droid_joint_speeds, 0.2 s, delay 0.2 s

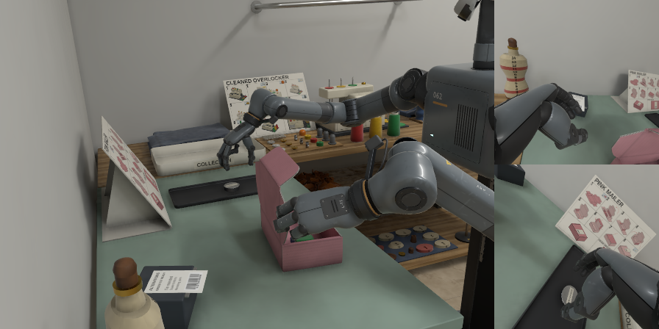R joints 20 62 -11 103 55 -69 18, 616 -395 104, 0 -1 -100, 100 10 0, 67, tips 16 5 123, 27 88 125, 6 89 125, -13 40 66. L joints 24 44 4 104 71 -67 42, 649 260 217, 11 -76 -64, -99 -10 -5, 30, tips 17 -24 124, 26 -70 125, 6 -70 125, -13 -40 66. Torso joints 549. Base. Camera 890 939 581, -21 -92 -33, -97 24 -5

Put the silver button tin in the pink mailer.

[0.01, -0.04, -0.03, -0.14, 0.03, 0.09, -0.12, 0.30, 0.000, 0.000, 0.000, 0.000, 0.000, 0.000, 0.000, 0.000, 0.000, 0.000, 0.000, 0.000, 0.00, 0.00, 0.00, 0.00, 0.00, 0.00, 0.00, 0.69, 0.000, 0.000, 0.000, 0.000, 0.000, 0.000, 0.000, 0.000, 0.000, 0.000, 0.000, 0.000, 0.000, 0.000, 0.000, 0.00]
